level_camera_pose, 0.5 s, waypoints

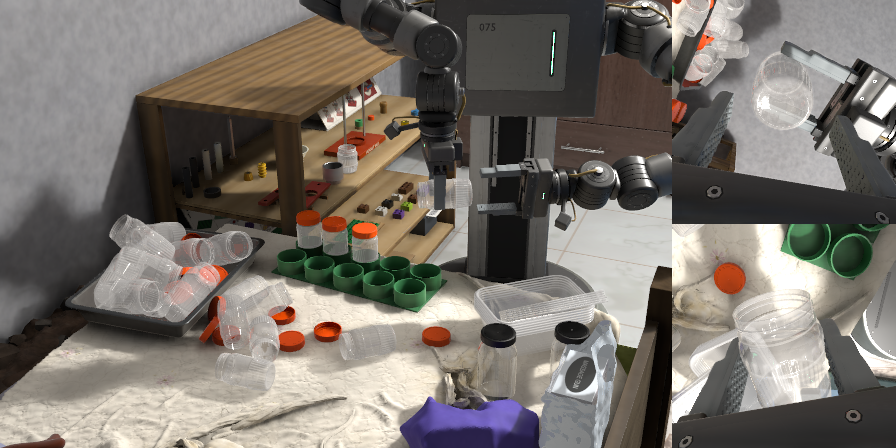R 162 661 1460, 0 100 0, -3 0 100, 54. L 254 656 1462, -100 0 -3, 1 -97 -22, 76. Base. Camera 923, -2 44 90, 100 5 0
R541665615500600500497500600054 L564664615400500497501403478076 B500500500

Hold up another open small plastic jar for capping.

R549665615500600500497500600044 L555664615
